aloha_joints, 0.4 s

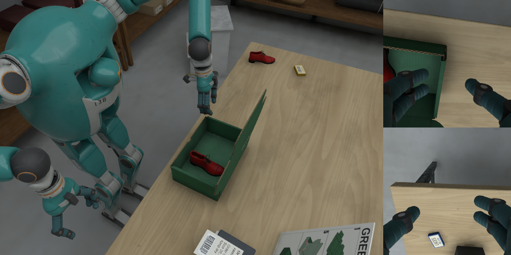R joints 41 108 -35 125 97 -68 -58, 363 -397 969, 16 2 -99, -9 100 0, 72, tips 0 -45 146, 12 43 147, -12 43 147. L joints 123 57 -118 110 96 -53 -15, 481 163 941, 20 2 -98, -7 100 0, 48, tips 0 33 145, 12 -32 146, -12 -32 147. Torso joints 472. Base. Camera 769 -534 1674, -31 58 -75, 89 45 -1
[2.140, 1.002, -2.059, 1.922, 1.677, -0.929, -0.255, 0.38, 0.000, 0.033, 0.145, 0.012, -0.032, 0.146, -0.012, -0.032, 0.147, 0.723, 1.891, -0.606, 2.187, 1.698, -1.190, -1.006, 0.57, 0.000, -0.045, 0.146, 0.012, 0.043, 0.147, -0.012, 0.043, 0.147, 0.472, 0.000, 0.000, 0.000]

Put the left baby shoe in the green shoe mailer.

[2.146, 1.264, -2.154, 2.025, 1.611, -0.923, -0.351, 0.38, 0.000, 0.032, 0.145, 0.012, -0.032, 0.146, -0.012, -0.032, 0.147, 0.724, 1.892, -0.604, 2.187, 1.698, -1.191, -1.005, 0.57, 0.000, -0.045, 0.146, 0.012, 0.044, 0.147, -0.012, 0.044, 0.147, 0.471, 0.000, 0.000, 0.000]
